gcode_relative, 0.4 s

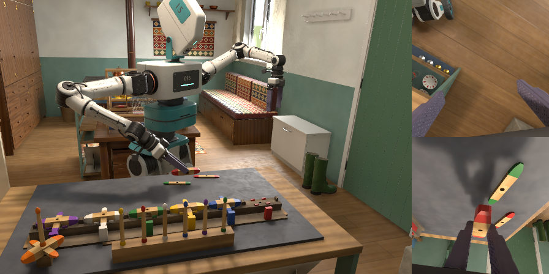R 365 -284 99, 45 59 -67, -79 62 1, 25. L 440 419 259, 0 0 -100, 0 100 0, 128. Base. Camera 1126 -1214 630, -55 78 -31, 81 58 3

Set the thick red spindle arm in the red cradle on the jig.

T1 G91 G1 X105.3 Y19.0 Z3.7 A0.0 B-0.2 C-0.6 S0.3
